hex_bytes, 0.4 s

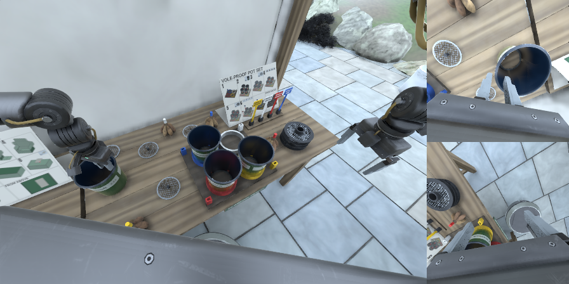R 465 435 273, 0 100 0, 21 0 -98, 110. L -418 540 289, -9 100 2, -98 -10 19, 26. Base. Camera 751, 0 80 60, 100 0 0

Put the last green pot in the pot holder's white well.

80080080080080080000081381A8C67F580E7F3C46800800800
